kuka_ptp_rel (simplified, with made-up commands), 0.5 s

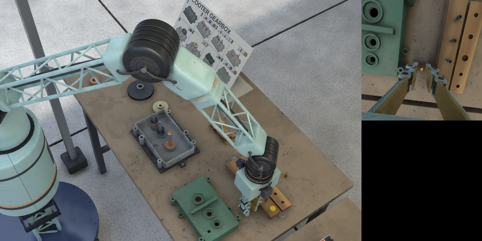R joints 47 55 88 0 38 43, 627 -644 40, 0 0 -100, 100 0 0, 22. Torso joints 154. Camera 6 -1146 1547, 33 50 -80, 84 -55 0

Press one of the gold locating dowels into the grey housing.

PTP_REL {A1 -0.01, A2 0.18, A3 -0.15, A4 0.00, A5 0.03, A6 0.00}
GRIP(0.3)
